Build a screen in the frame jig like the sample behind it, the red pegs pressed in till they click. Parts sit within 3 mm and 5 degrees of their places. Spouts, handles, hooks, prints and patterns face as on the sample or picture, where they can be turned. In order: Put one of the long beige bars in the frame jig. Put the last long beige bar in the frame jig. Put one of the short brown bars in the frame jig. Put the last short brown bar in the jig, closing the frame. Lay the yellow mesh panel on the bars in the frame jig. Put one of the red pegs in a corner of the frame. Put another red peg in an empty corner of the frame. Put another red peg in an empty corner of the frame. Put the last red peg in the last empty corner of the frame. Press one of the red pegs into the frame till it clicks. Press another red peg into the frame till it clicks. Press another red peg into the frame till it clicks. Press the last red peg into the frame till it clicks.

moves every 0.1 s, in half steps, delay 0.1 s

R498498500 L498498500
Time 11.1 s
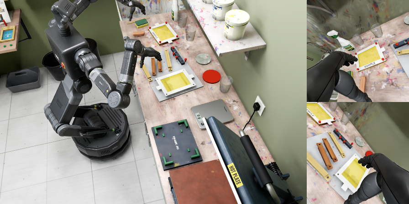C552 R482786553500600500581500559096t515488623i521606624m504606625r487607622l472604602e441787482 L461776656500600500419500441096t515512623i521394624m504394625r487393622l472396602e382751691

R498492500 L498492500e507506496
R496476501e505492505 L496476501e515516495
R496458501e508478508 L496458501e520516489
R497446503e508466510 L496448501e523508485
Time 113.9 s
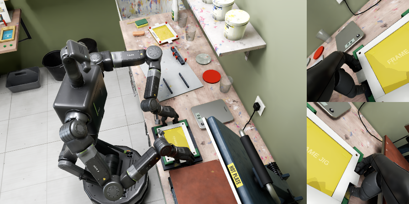C552 R526834413505599490597498525039t515519624i521574625m504573626r488574622l472576609e440814370 L510835474502600501403502475039t515481625i524427626m506426625r490460562l479461557e489766544

Rt500501500 L499498504r500500502l500500502
R500496500 Lr500500502
R499494497 L498494506r500500502
R499490496 L496492505
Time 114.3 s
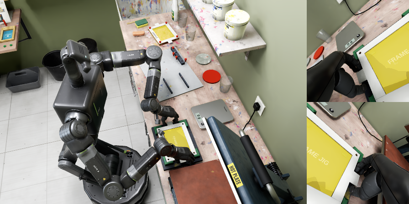C552 R526834413505599490597498525039t515520624i521574625m504573626r488574622l472576609e440814370 L510835474502600501403502475039t515481625i524427626m506426625r490460565l479461559e489766544

R499484496 L496484505
R499478497 L496478505
R498472499 L499472504
R499470502 L497472501
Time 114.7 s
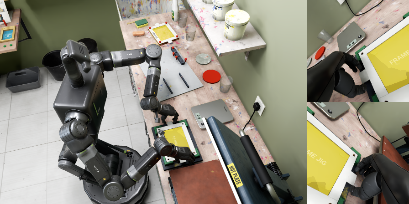C552 R526832412504599490597498525038t515520624i521574625m504573626r488574622l472576609e441813369 L510832475502600501403502475039t515481625i524427626m506426625r490460566l479461559e489765545

R499478502 L497480501
hold
hold
hold
R497486501 L500492500t500493500i500506500m500505500
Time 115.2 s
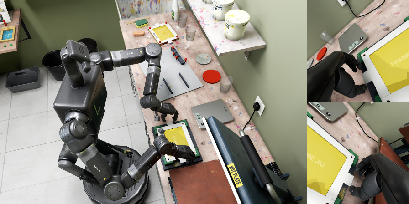C552 R526828412505599490597498525038t515520624i521574625m504574626r488574622l472576609e442811369 L510829475502600501403502475039t515481625i524427626m506426625r490460566l479461559e489763546

R497472501 L499484502
R499456502 L499474504t500494500i499506500m500505500
R497448501 L500470513t500496499i499503499
R497450501 L506466533t500492498i499505499m500504499r500500498l500500499e491476535
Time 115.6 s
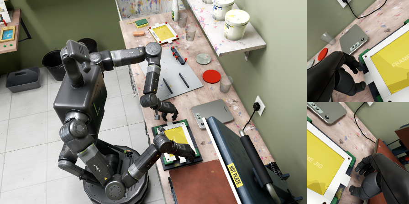C552 R526823412505599490597498525038t515520624i521574625m504574626r488574622l472576609e444810369 L510825475502600500403502475026t515474625i524433626m506432625r490460566l479461559e489762546

R497456501 L512466561499498502500t500499500i501500500m500501500r500500501l501500500e482470561
R497450501 L518472586t500502500i500499500r500500501
R494438500e523472499 L523482604499496502500l500500501
R485420493502504501500 L525486616500496500500i500499500
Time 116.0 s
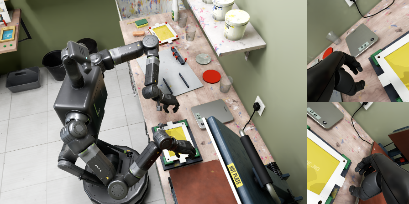C552 R526815412504599490597498525038t515520624i521574625m504574626r488574622l472576609e448807369 L512821485501600500403501475022t515471624i524434625m506434625r490460566l479461559e486757557

R473418485502506501500 L527494618500496500500
R460428474502508501500 L523500615500496500500
R452436467502508501500e500484487 L526498614e432500585
R449456464504510501500e481480467 L526496612500496500500e431498576
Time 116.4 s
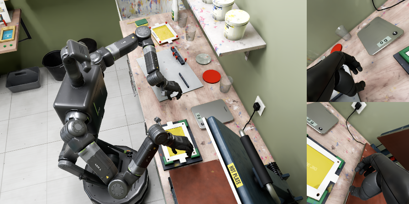C552 R521798408504600491598498521038t515520624i521574625m504574626r488574622l472576609e450800367 L519819511501600500404501472024t515473624i524434625m506433625r490460566l478461560e474757577

R446474465504510501500e465470446 L526496614e430500567
R447488464504512501500e452464436 L524498613500496500500e429504561
R447496464504512501500e447470443 L526498614500496500500e432504553
R448500466503510503500e448482453 L527498612500496500500
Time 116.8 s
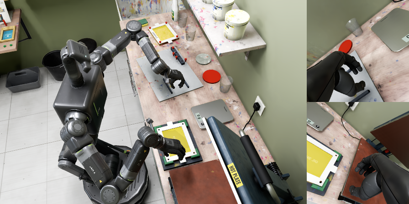C552 R512794402503600493599498515038t515520624i521574625m504574626r488574622l472576609e444795358 L523819531501600500405501470024t515473624i524434625m506433625r490460566l478461560e460757591

R449500464503510503500 L527498616502496501500
R449498464502510501500 L525498616502496501500
R447498464502510501500 L526498614500496500500
R446498465504510501500 L526498612500496500500
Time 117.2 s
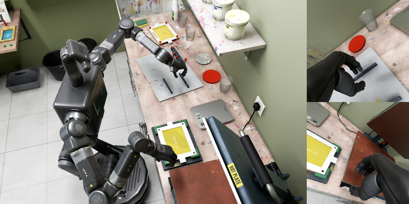C552 R500794395502600495600498507038t515520624i521574625m504574626r488574622l472576609e434792349 L530819556500600500406500467024t515473624i524434625m506433625r490460566l478461560e448758599

R449498464504510501500 L526498612501496498500
R449500464504510501500 L526500614501496498500
R447500462504512501500 L525506616500496500500
R447500464504512501500 L526512612500496500500e492500506
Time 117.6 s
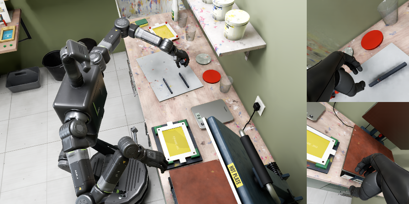C552 R490794388501600497600499500038t515520624i521574625m504574626r488574622l472576609e421790343 L535819579500600500406500465024t515473624i524434625m506433625r490460566l478461560e441759603

R449498464501510503500 L526518612500496500500e502498501
R454498468501508503500 L525520603
R459498470502508501500 L523522592502496501500
R470500477502506501500 L517522569
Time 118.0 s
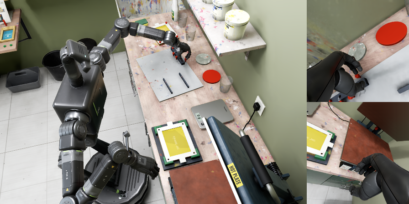C552 R480794382500600499600500493038t515520624i521574625m504574626r488574622l472576609e406785338 L540823600500600499407499463024t515473624i524434625m506433625r490460566l478461560e440759603

R480500483502504501500 L511520544
R490500491 L506514519
L502510507
L500504500
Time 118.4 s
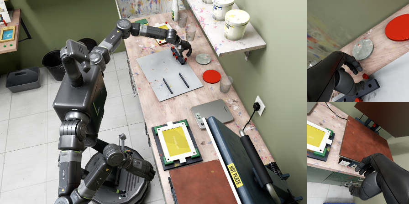C552 R477794379500600500600500490038t515520624i521574625m504574626r488574622l472576609e400787338 L542827609499600500408499462024t515473624i524434625m506433625r490460566l478461560e443761602

hold
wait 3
R501500498 L501498498
R501500496 L501498496
hold
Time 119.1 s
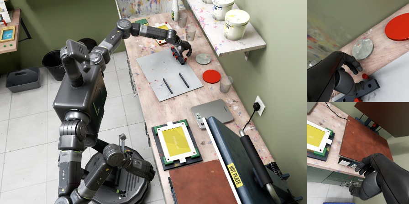C552 R477794379500600500600500490038t515520624i521574625m504574626r488574622l472576609e400787338 L542828609499600500408500462024t515473624i524434625m506433625r490460566l478461560e443761602

hold
hold
L504502499
L507508498
L507512498
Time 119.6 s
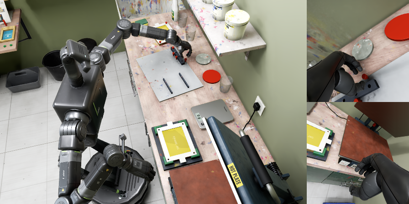C552 R477794378500600500600500490038t515520624i521574625m504574626r488574622l472576609e400787338 L542828608499600500408500462024t515473624i524434625m506433625r490460566l478461560e444761602

L505516497
L503516499
L501516498
L498514499
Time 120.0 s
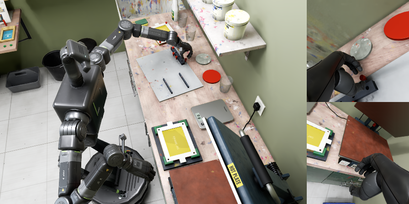C552 R477794378500600500600500490038t515520624i521574625m504574626r488574622l472576609e400787338 L544831608499600500408499462024t515473624i524434625m506433625r490460566l478461560e445762601

L500512500
hold
L501500498
hold
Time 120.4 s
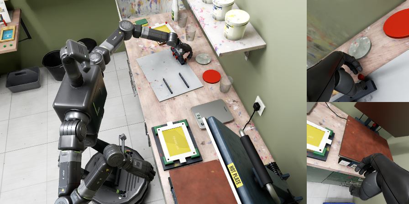C552 R477794378500600500600500490038t515520624i521574625m504574626r488574622l472576609e400787338 L544833608499600500408499462025t515473624i524434625m506433625r490460566l478461560e446763600

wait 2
Lt500496500i500504500m500505500
hold
Li500504500m500505500
Lt500496500i500504500m500505500
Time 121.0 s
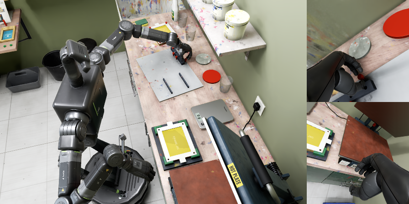C552 R477794378500600500600500490038t515520624i521574625m504574626r488574622l472576609e400787338 L544833608499600500408499462018t515471624i524437625m506438625r490460566l478461560e446763600

Li500504500m500505500
Lt500496500i500505500m500505500
Lt500495500i500505500m500506500
Lt500499500i500505500m500501500
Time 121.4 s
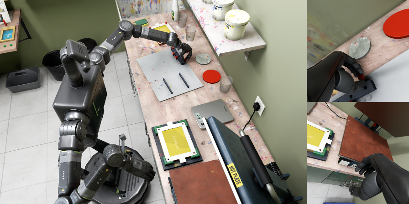C552 R477794378500600500600500490038t515520624i521574625m504574626r488574622l472576609e400787338 L544833608499600500408499462011t515469625i524442625m506443626r490460566l478461560e446763600

Li500505500
Lt501494498i499502499m500504498
Lt502487496i499503498m500508497r500500498l501500498
Lt502480494i498506497m499510496r500500497l501500497
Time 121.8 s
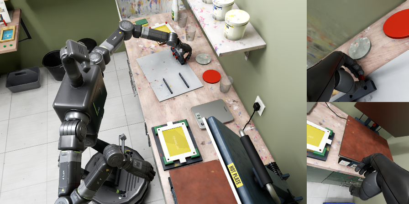C552 R477794378500600500600500490038t515520624i521574625m504574626r488574622l472576609e400787338 L544833608499600500408499462010t514469625i524445626m506444626r490460566l478461560e446763600

L500498500t502480494i498508497r500500497
L500490500t502482494m499509495r500500497l501500497
L500480500m500510495r500500497
L501468498t501483495r500500497l500500498
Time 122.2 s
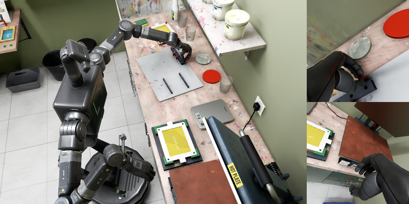C552 R477794378500600500600500490038t515520624i521574625m504574626r488574622l472576609e400787338 L544833608499600500408499462007t515466624i524444625m506445626r490460562l479461556e446762600

L500466494t500488497i499506498m500507497r500500497l500500498
L500470487l500500498
L498472468500504500500r500499497l500499498
L499466439498508499500l500499498
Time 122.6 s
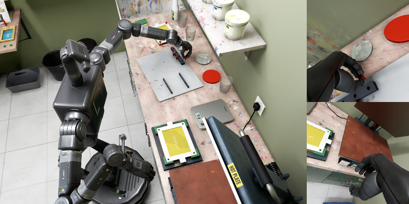C552 R477794378500600500600500490038t515520624i521574625m504574626r488574622l472576609e400787338 L544827607499600500408500462008t515467625i524444625m506444626r490460559l479461553e445761601

L499460413500510500500e499484502
L499458394500512500500e504484499
L500460384500514500500r499499499l500499499e513486492
L499470382500516500500t500487496m500508496e518490489
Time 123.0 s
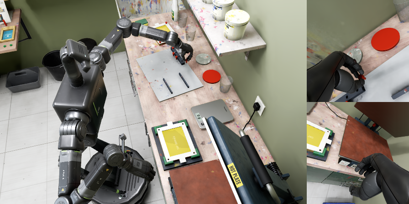C552 R477794378500600500600500490038t515520624i521574625m504574626r488574622l472576609e400787338 L543820589500600500405500469008t515467625i524444625m506444626r490459557l479460552e444759601

L500480384500514500500t500485495i498507497m499509496r500498499l500499499e525492487
L498492384500514500500t500483494i498508497m499510495e533492481
L499498382499514502500e539490477
L499500382499514502500
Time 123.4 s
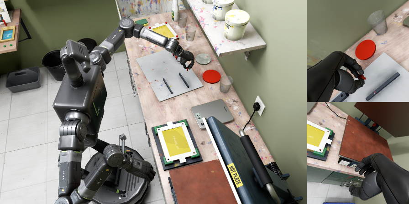C552 R477794378500600500600500490038t515520624i521574625m504574626r488574622l472576609e400787338 L543816566500600500402500478007t515466624i524444625m506444626r490458556l478458551e449757599

L499500386500514500500
L498498384498514499500
L498498384498516499500
L498498384498516499500e552494456
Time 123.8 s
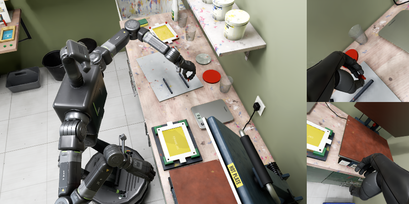C552 R477794378500600500600500490038t515520624i521574625m504574626r488574622l472576609e400787338 L543816546500600500401500487007t515466624i524444625m506444626r490457556l478458551e458756593

L498500384500514500500e557490447
L498498384500514500500e557488443
L498498384500514500500
L498498384500514500500
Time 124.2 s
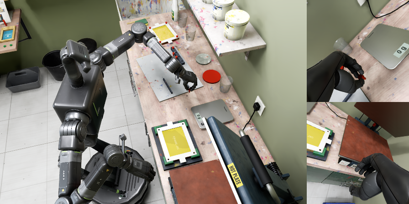C552 R477794378500600500600500490038t515520624i521574625m504574626r488574622l472576609e400787338 L543816520500600500400500498007t515466624i524444625m506444626r490457556l478458551e469755583

L498498384500514500500
L498498384498514499500e550496424
L498498386498514499500
L496498383498516499500
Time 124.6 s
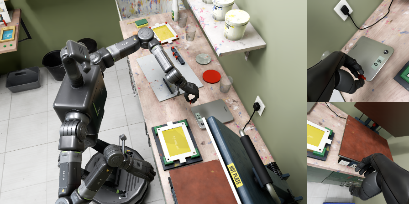C552 R477794378500600500600500490038t515520624i521574625m504574626r488574622l472576609e400787338 L543817497500600500400500507007t515466624i524444625m506444626r490457556l478458551e479754570

L497500387500514500500
L497498387500514500500e533498412
L498498386500514500500
L498496386498514499500
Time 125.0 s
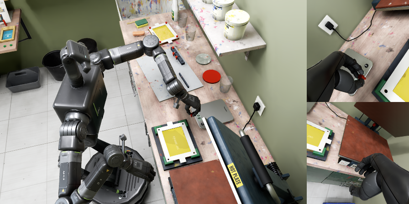C552 R477794378500600500600500490038t515520624i521574625m504574626r488574622l472576609e400787338 L542817474499600500402499517007t515466624i524444625m506444626r490457556l478458551e487755553

L497500387498514499500
L497502387499514497500e513506401
L497506387501514498500
L496510385501516498500t499484495
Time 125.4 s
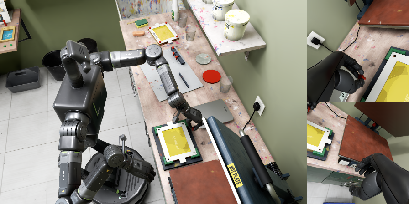C552 R477794378500600500600500490038t515520624i521574625m504574626r488574622l472576609e400787338 L542817451500600500404500527007t515466624i524444625m506444626r490457556l478458551e491756534

L496516389498514499500
L498514403498512499500
L496516421498510499500
L497514446e488536446
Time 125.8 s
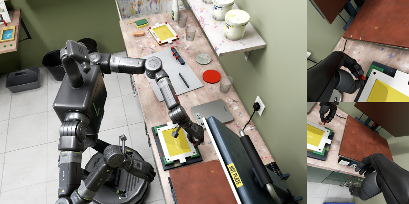C552 R477794378500600500600500490038t515520624i521574625m504574626r488574622l472576609e400786338 L542820431499600500406499535007t514467624i524445625m506444626r490457556l478458551e490760514

L499514472499504497500e492538466
L499508489e495534482
L501502498
hold
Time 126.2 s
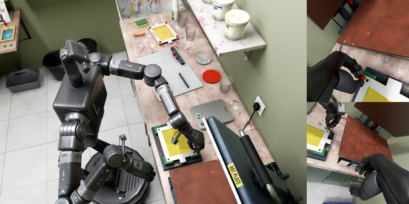C552 R477794378500600500600500490038t515520624i521574625m504574626r488574622l472576609e400786338 L542823423500600500408500538007t514467624i524445625m506444626r490457556l478458551e488766507

L497498501500500500500
hold
hold
hold
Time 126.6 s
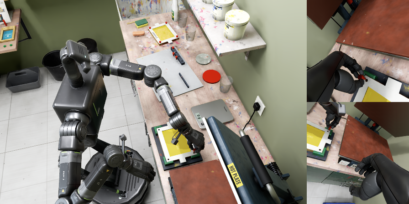C552 R477794378500600500600500490038t515520624i521574625m504574626r488574622l472576609e400786338 L542823423500600500408500538007t514467624i524445625m506444626r490457556l478458551e488767506

hold
L498496506
L498496508
hold
hold
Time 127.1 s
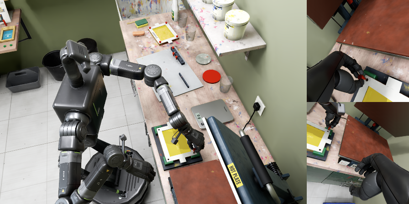C552 R477794378500600500600500490038t515520624i521574625m504574626r488574622l472576609e400786338 L542823424500600500408500538007t514467624i524445625m506444626r490457556l478458551e488767507

hold
L499500504
L499504504
L499508504
L501510503
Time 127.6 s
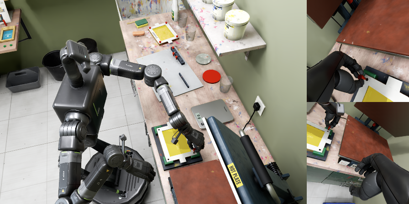C552 R477794378500600500600500490038t515520624i521574625m504574626r488574622l472576609e400786338 L542824424500600500408500538007t514467624i524445625m506444626r490457556l478458551e488768507

L499510502
L499510502
L497508501
L497508501
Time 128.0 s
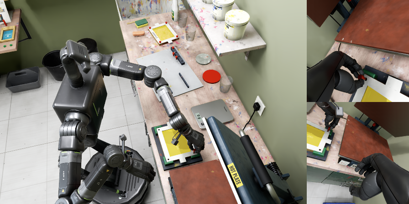C552 R477794378500600500600500490038t515520624i521574625m504574626r488574622l472576609e400786338 L542826424500600500408500538007t514467624i524445625m506444626r490457556l478458551e488769507

L497508503t501483495i498508497
L497510503
L499514504
L499518504
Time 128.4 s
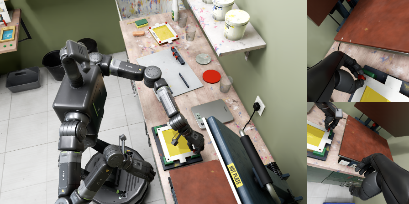C552 R477794378500600500600500490038t515520624i521574625m504574626r488574622l472576609e400786338 L542827424500600500408500538007t514467625i524445625m506445626r490457556l478458551e488770507

L499498502500500500500
L499498502
hold
hold
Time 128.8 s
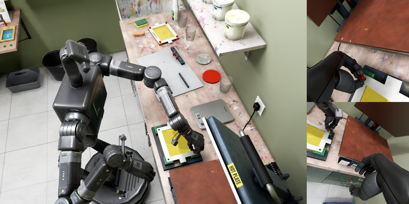C552 R477794378500600500600500490038t515520624i521574625m504574626r488574622l472576609e400786338 L542828424500600500408500538007t514467625i524445625m506445626r490457556l478458551e488770507

hold
hold
L497496503
L497488503
